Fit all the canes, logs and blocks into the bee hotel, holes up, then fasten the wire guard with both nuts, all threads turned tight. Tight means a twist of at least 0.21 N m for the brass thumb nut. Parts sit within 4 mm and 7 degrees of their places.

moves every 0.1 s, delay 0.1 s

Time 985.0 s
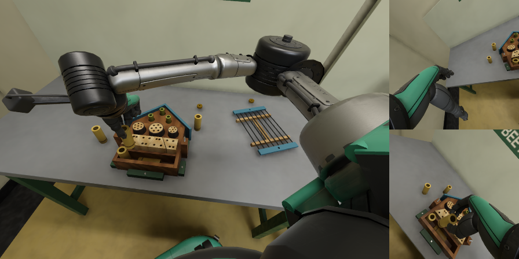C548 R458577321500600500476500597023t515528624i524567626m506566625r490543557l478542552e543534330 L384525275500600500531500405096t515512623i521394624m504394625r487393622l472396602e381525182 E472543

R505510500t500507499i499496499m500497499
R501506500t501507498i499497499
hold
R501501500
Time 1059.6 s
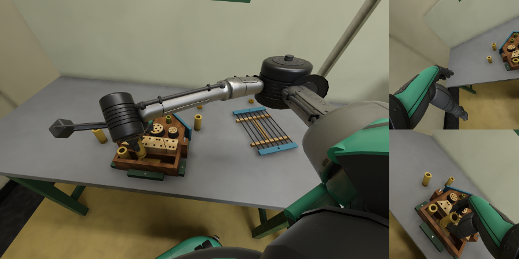C547 R461590321498600499476500597023t515529624i524568626m506567625r490543556l478542551e548542330 L384525275500600500531500405096t515512623i521394624m504394625r487393622l472396602e381525182 E472543

Rt501504499r500500501
Rt501505499i500495499l501500501
Rt501510498i499493498m500497499
Rt501512497m500496499
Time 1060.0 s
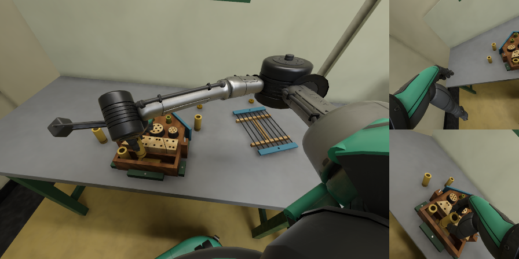C548 R461590321498600499476500597024t515529624i524568626m506567625r490543557l478542551e548542330 L384525275500600500531500405096t515512623i521394624m504394625r487393622l472396602e381525182 E472543

Rt501512497i499492498r500500499l500500499
hold
R500498500t502511497
R500491500
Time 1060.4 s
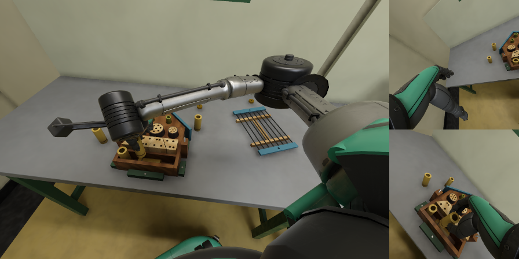C548 R461590321498600499476500597023t515529624i524567625m506566625r490543556l478542551e548542330 L384525275500600500531500405096t515512623i521394624m504394625r487393622l472396602e381525182 E472543

R498482500t502510497i499493498m500497499e498489502
R487471501e487485502
R471465502500500501500t502509498e472484500
R452473503e456488496
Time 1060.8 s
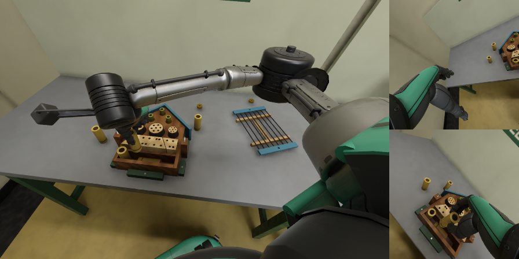C548 R458581321498600499476500597023t515529624i524567625m506566625r490543556l478542551e546538330 L384525275500600500531500405096t515512623i521394624m504394625r487393622l472396602e381525182 E472543

R439486503500500501500t502511497e446492491
R432496504e442496486
R432501505500500502500e443498481
R434510505501500503500e447502477
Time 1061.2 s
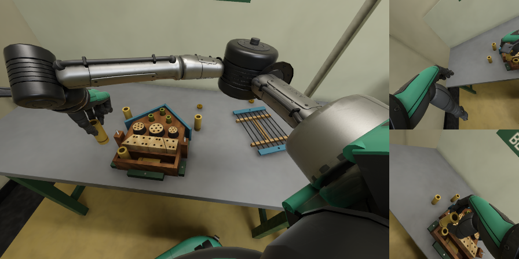C548 R434576323497600499476500597023t515529624i524567625m506566625r490543556l478542551e526534327 L384525275500600500531500405096t515512623i521394624m504394625r487393622l472396602e381525182 E472543

R441521504
R462541502501500502500
R483555502
R497556502e498525495
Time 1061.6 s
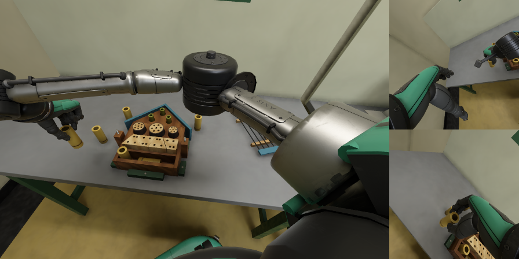C547 R414587324495600499476500597022t515529624i524567625m506566625r490543556l478542551e507537317 L384525275500600500531500405096t515512623i521394624m504394625r487393622l472396602e381525183 E472543

R501546501e501519497
R501530500
R501518499
R500508500
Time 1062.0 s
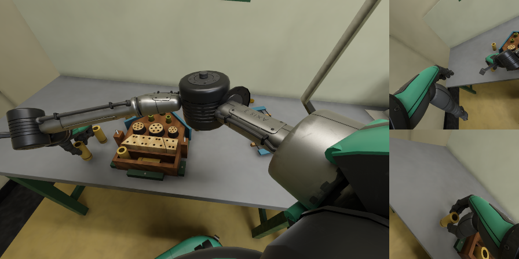C548 R413604324494600500476499597022t515529624i524567625m506566625r490543556l478542551e506545315 L384525275500600500531500405096t515512623i521394624m504394625r487393622l472396602e381525182 E472543

R501504500e501507499
R501502500e502509498
Re502509498
hold
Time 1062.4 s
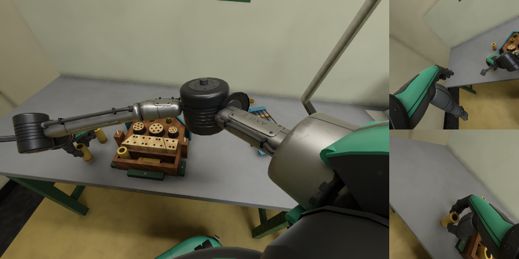C548 R413606324494600500476499597022t515529624i524567625m506566625r490543556l478542551e507548315 L384525275500600500531500405096t515512623i521394624m504394625r487393622l472396602e381525182 E472543

R500500500
hold
hold
R500503500
R499505499501500499500
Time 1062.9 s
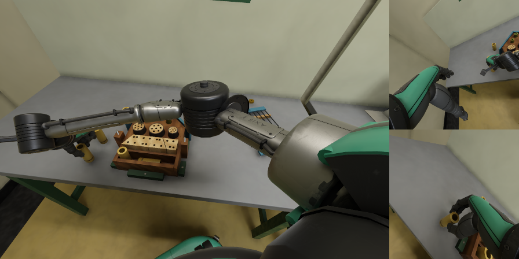C548 R413606324494600500476499597022t515529624i524567625m506566625r490543556l478542551e507550314 L384525275500600500531500405096t515512623i521394624m504394625r487393622l472396602e381525182 E472543

R499506499
R499505499500500499500
R501504501
R501502500
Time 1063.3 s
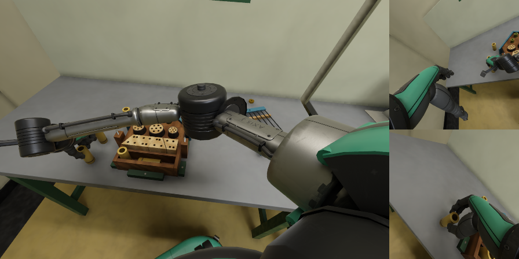C547 R413608324496600500476499597022t515529624i524567625m506566625r490543556l478542551e506550313 L384525275500600500531500405096t515512623i521394624m504394625r487393622l472396602e381525182 E472543

hold
R500500500
hold
hold
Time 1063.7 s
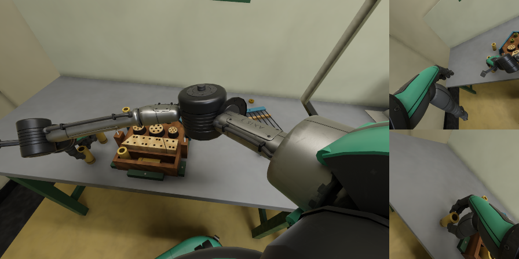C547 R413609324496600500476499597022t515529624i524567625m506566625r490543556l478542551e506551313 L384525275500600500531500405096t515512623i521394624m504394625r487393622l472396602e381525182 E472543

Rt501508498i499494498
Rt500503500i500498500m500499500
Rt500499500i500501500m500501500
Rt500499500i500501500m500502500
Rt500498500i500502500m500502500
Rt500498500i500502500m500503500
Rt500494500i500506500m500506500r500499501l500499501
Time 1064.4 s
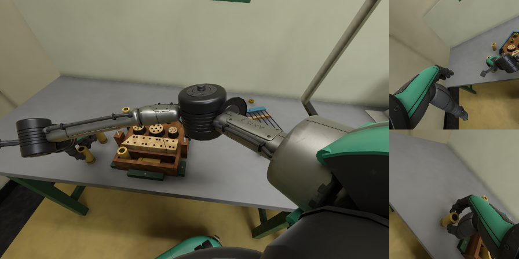C547 R413609324496600500476499597027t515527624i524569625m506568625r490543556l478542551e506551313 L384525275500600500531500405096t515512623i521394624m504394625r487393622l472396602e381525182 E472543

Rt500488500i500511500m500511500r500499502
Rt500489500i499509500r500498506l500499504
Rt500492500r500499504
Rr500497504l501499506
